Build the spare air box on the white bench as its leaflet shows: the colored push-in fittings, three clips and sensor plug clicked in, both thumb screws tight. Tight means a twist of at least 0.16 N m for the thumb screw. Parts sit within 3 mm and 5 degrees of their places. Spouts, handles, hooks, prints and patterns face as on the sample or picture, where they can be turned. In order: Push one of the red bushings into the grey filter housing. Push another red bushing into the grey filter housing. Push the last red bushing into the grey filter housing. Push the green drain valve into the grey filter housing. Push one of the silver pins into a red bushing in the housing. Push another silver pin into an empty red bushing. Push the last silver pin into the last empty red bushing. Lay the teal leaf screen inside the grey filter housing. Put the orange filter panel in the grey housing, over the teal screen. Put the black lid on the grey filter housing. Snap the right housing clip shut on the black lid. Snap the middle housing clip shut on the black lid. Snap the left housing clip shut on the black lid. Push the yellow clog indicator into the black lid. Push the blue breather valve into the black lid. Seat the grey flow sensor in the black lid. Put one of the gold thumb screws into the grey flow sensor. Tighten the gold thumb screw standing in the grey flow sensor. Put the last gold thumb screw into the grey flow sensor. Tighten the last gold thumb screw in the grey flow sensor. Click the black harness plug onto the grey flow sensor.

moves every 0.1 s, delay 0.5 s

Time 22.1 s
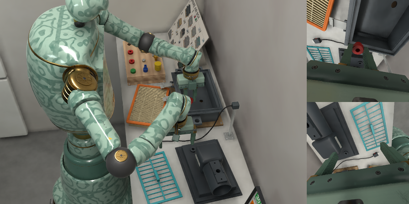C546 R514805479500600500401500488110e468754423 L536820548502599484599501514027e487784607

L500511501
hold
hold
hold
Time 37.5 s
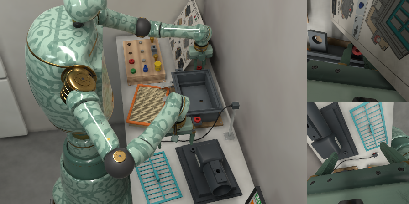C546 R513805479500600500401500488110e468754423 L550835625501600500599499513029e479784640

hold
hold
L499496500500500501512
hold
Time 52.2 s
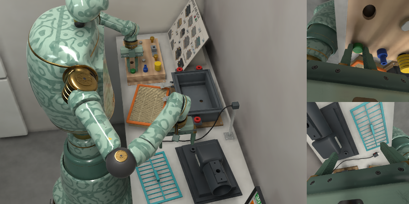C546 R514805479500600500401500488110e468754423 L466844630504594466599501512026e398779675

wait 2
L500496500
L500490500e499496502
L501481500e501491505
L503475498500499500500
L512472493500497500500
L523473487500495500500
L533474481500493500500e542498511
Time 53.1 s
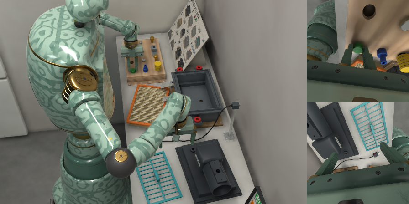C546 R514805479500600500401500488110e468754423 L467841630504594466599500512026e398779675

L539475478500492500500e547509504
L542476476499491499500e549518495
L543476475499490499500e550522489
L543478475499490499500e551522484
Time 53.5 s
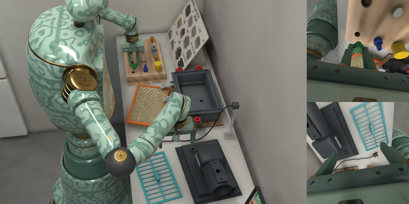C546 R514805479500600500401500488110e468754423 L471831627505594466599500516026e405773680

L544481476500491499500e551518481
L543486476500491500500e549516478
L542491477500491499500
L542498476500490499500
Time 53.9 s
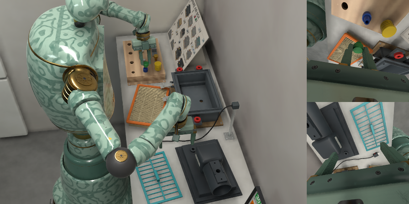C546 R514805479500600500401500488110e468754423 L488822618509594467596501529026e425779679

L541503477500490499500
L541509477500490499500
L540514478500490499500e526516465
L540520477500490499500
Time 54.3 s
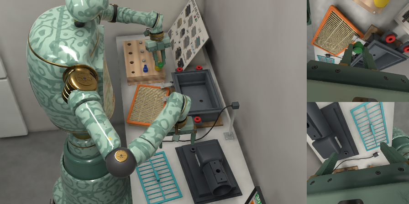C546 R514805479500600500401500488110e468754423 L506816608513594469591501541026e446786670

L541523478500490499500
L541525478500491499500
L540526478500491499500
L539527478500490499500
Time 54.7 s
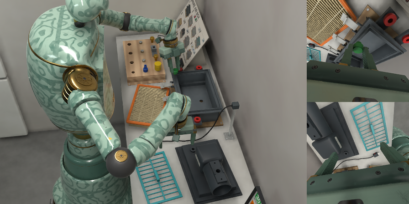C546 R514805479500600500401500488110e468754423 L523819598517594472585500553026e460791657

L536526480500491498500
L524523487500494498500
L511520495
L503513500
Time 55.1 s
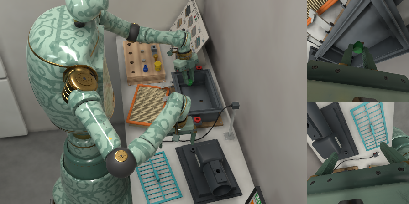C546 R514805479500600500401500488110e468754423 L540829588521594474577501564026e470795640

L500505501499499500500
hold
hold
L499502500
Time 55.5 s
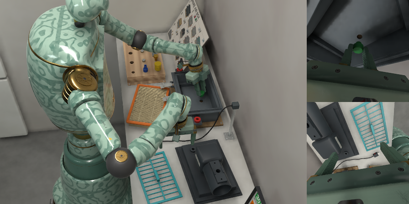C546 R514805479500600500401500488110e468754423 L551839582524594477571499571026e474795629

L499505500
L499509500
L500511500500500499500
L500511500
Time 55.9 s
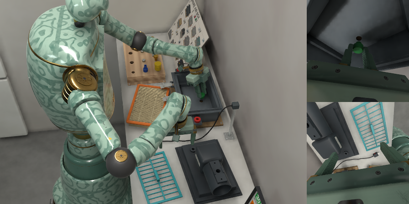C546 R514805479500600500401500488110e468754423 L551840582524594476570500571026e474796629

L499510500
L499508500
L499506500
L499506501
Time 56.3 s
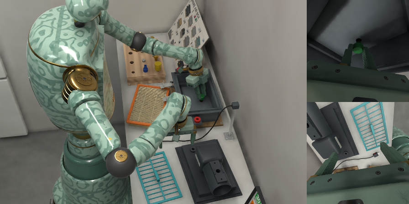C546 R514805479500600500401500488110e468754423 L551844582525594476570500571026e473797629

hold
hold
L499509500
L499515500
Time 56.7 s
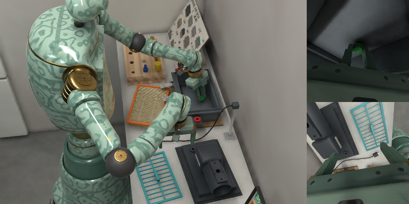C546 R513805479500600500401500488110e468754423 L551846582526594476570499571026e473797628

L499520500
L499523501
L499521501
L498519501
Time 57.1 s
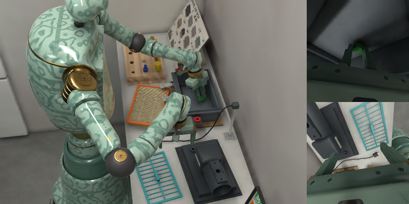C546 R513805479500600500401500488110e468754423 L551846582525594476570499571026e473797628

L498514501
L498508500
L498503500
L498498500
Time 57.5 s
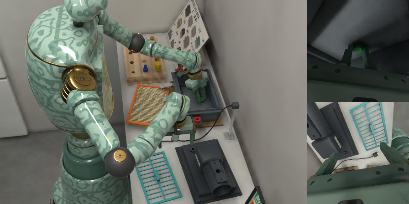C546 R513805479500600500401500488110e468754423 L551848582527593475570499571026e472798628

L499497500
hold
hold
hold
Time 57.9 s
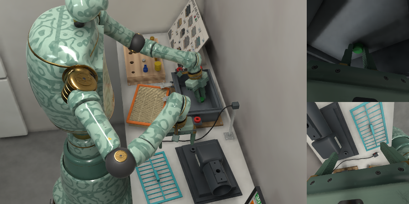C546 R514805479500600500401500488110e468754423 L551848582526593476570499571026e472798628

L498497500500500500512
hold
hold
hold
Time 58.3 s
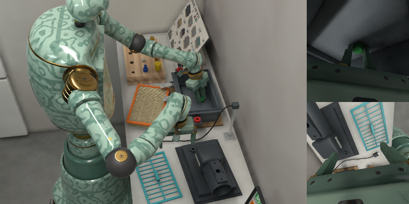C546 R514805479500600500401500488110e468754423 L551848582525594476570499571026e473798628

hold
hold
L500499500
hold
hold
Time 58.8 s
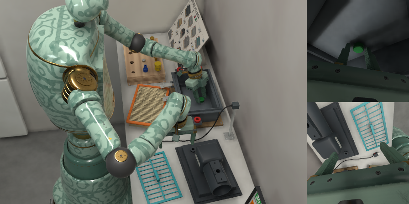C546 R514805479500600500401500488110e468754423 L551847582525594476570499571038e472798628

hold
hold
L499492500
L498484502500501501496
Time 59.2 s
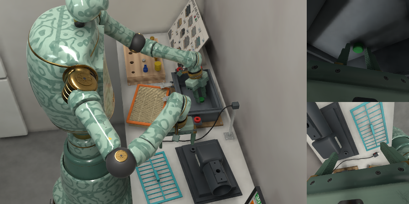C546 R514805479500600500401500488110e468754423 L551847582525594476570499571038e473798628

L490476510
L480473519501501501500
L472473528501501501500
L468472532502502502500
L466473533502502502500
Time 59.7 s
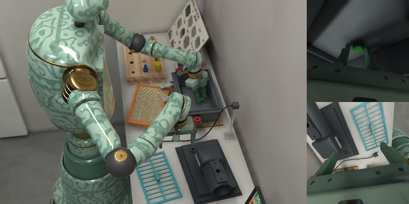C546 R514805479500600500401500488110e468754423 L551844582525594476570500571038e473797629

L466473533502502502500e481491536
L465475534502502503500e479489536
L465478534502502503500
L465482534502502503500
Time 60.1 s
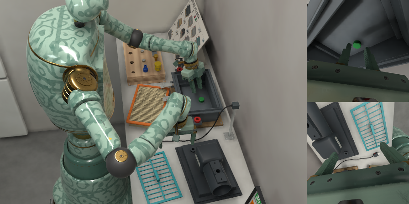C546 R514805479500600500401500488110e468754423 L542834591524594477571499570034e467796642

L465487534502502503500
L465493534502502503500
L465498534501502502500
L464504535501502502500e459484526
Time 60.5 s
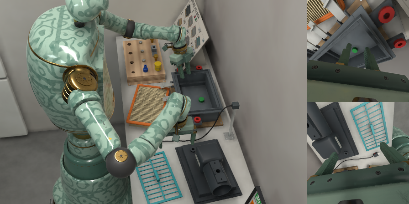C546 R514805479500600500401500488110e468754423 L526822606521596480574499568034e459792657

L463509536502502502500e457483523
L464515535502502503500
L464518535502502503500
L463521535502502502500
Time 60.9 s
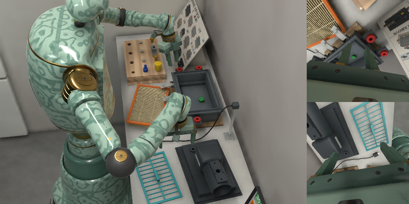C546 R514805479500600500401500488110e468754423 L514819619518597482575499566034e446784671

L463521535502502502500e461465514
L465521534502502502500e465470509
L467521532503502502500e465487501
L476521522e474502496
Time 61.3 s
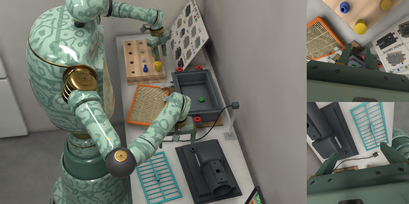C546 R514805479500600500401500488110e468754423 L497824635514598483577500563034e427775681

L487519512e486508495
L494513504e495506497
Le499504498
hold
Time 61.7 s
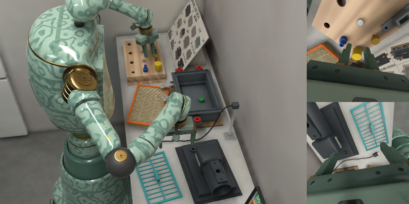C546 R514805479500600500401500488110e468754423 L485832648512598485579500561034e411764685

hold
L500503500
L500506500
L500510500500501500500
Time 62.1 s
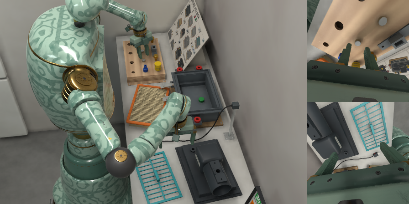C546 R514805479500600500401500488110e468754423 L480838652511598486580500561034e408767683

L499513499
L500512499
L500509499
hold
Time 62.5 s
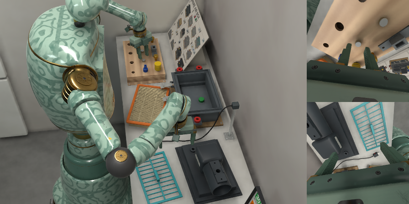C546 R514805479500600500401500488110e468754423 L480840652511599487579499561034e408768683

hold
hold
L499500500500500500466
hold
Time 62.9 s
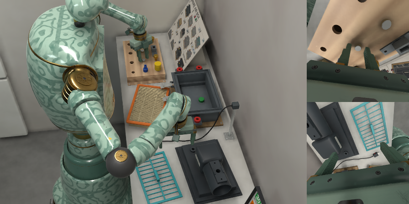C546 R514805479500600500401500488110e468754423 L480844652510599486580500560034e408771682

L500500500
hold
hold
hold
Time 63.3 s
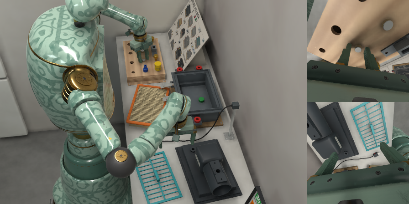C546 R514805479500600500401500488110e468754423 L480845652511599486580500560033e408771682

L500496500
L500491500
L500482500
L500475499
L503471494e506482507
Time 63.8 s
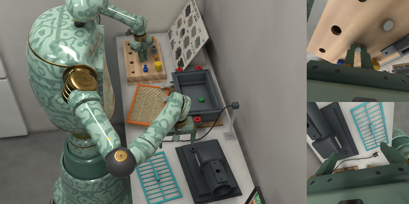C546 R514805479500600500401500488110e468754423 L480845652511599486580500560016e408771682

L507470487e513483507
L513473478500501500500e525483508
L516478471e528498504
L519480466499501500500e528522495
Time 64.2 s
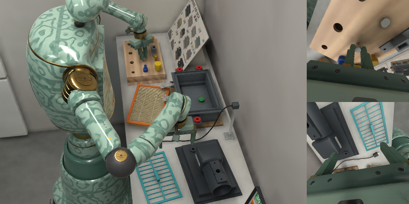C546 R514805479500600500401500488110e468754423 L480838652511599487580499560016e408766684

L521480461e532538488
L524480458499502500500e541540483
L526480455e549535480
L527481453500502499500e554527476
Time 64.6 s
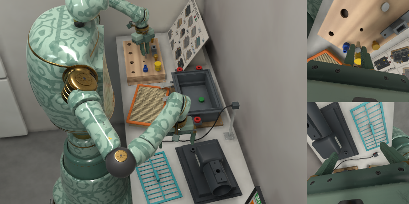C546 R514805479500600500401500488110e468755423 L485826642510599487580499559016e417761686

L527484453e555521473
L527487453500501499500e553515470
L526491452500502500500e551511467
L526494452e547509464
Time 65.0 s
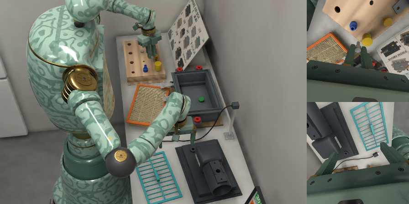C546 R514805479500600500401500488110e468754423 L493819627509599486581500558016e433776680

L526498451499501499500e543509461
L527500451499501499500e538508459
L527502451499501499500e534507456
L527504451e529506453
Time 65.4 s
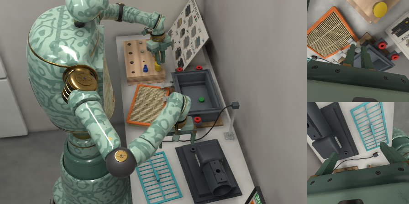C546 R514805479500600500401500488110e468754423 L506814604509599487583500556016e456783667

L526505451499501499500e525506451
L526504451499502499500e522504450
L526505451e519502449
L527505451499501499500e516499448
